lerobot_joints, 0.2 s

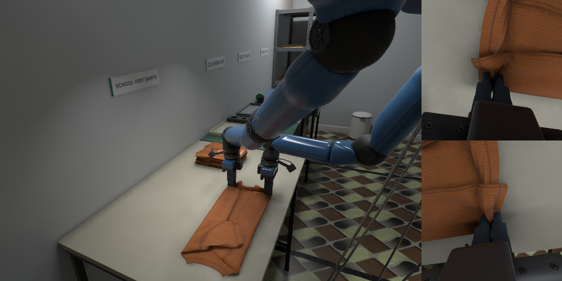R joints -26 18 72 0 -90 -10, 499 -16 22, 0 0 -100, 58 -81 0, 7. L joints -14 44 29 0 -73 -130, 630 79 22, -1 0 -100, -58 81 1, 8. Torso joints 772. Base. Camera -191 605 619, 82 -43 -37, -47 -88 -3
{"right_j1.pos": -25.5, "right_j2.pos": 17.8, "right_j3.pos": 72.3, "right_j4.pos": 0.0, "right_j5.pos": -90.1, "right_j6.pos": -10.2, "right_grip.pos": 8, "left_j1.pos": -13.9, "left_j2.pos": 43.5, "left_j3.pos": 28.6, "left_j4.pos": 0.0, "left_j5.pos": -72.6, "left_j6.pos": -130.3, "left_grip.pos": 9, "t1.pos": 772.0, "forward.pos": 0.0, "left.pos": 0.0, "turn_left.pos": 0.0}

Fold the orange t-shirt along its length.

{"right_j1.pos": -25.6, "right_j2.pos": 17.6, "right_j3.pos": 74.4, "right_j4.pos": -0.2, "right_j5.pos": -91.9, "right_j6.pos": -10.2, "right_grip.pos": 7, "left_j1.pos": -13.7, "left_j2.pos": 41.4, "left_j3.pos": 34.5, "left_j4.pos": 0.7, "left_j5.pos": -76.0, "left_j6.pos": -130.6, "left_grip.pos": 7, "t1.pos": 772.2, "forward.pos": -0.1, "left.pos": 0.0, "turn_left.pos": 0.0}
